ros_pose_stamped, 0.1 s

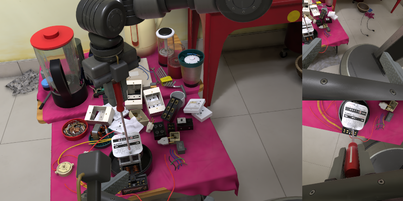R 442 -311 297, 0 1 -100, -85 -53 0, 20. L 368 46 428, -45 -74 -49, -87 50 5, 110. Camera 371 296 808, -1 -75 -66, -99 8 -9
right_pose: {position: {x: 0.4416, y: -0.3107, z: 0.2972}, orientation: {x: -0.876, y: 0.483, z: 0.004, w: 0.004}}
right_gripper: {position: 0.0202}
left_pose: {position: {x: 0.3685, y: 0.0457, z: 0.4278}, orientation: {x: 0.444, y: -0.741, z: 0.233, w: 0.447}}
left_gripper: {position: 0.1100}

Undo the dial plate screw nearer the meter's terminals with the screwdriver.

right_pose: {position: {x: 0.4381, y: -0.3124, z: 0.2991}, orientation: {x: -0.733, y: 0.680, z: 0.002, w: -0.001}}
right_gripper: {position: 0.0000}
left_pose: {position: {x: 0.3688, y: 0.0454, z: 0.4279}, orientation: {x: 0.444, y: -0.741, z: 0.233, w: 0.446}}
